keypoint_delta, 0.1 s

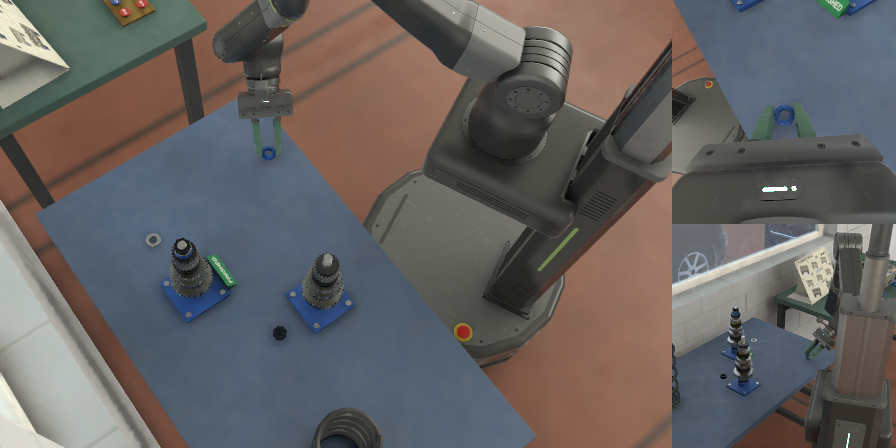R -41 1360 777, 9 71 -70, -99 0 -13, 29. Base. Camera 1397, 7 91 41, 100 -7 0

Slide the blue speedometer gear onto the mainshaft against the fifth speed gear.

R505462488486500499514500502 B500500500
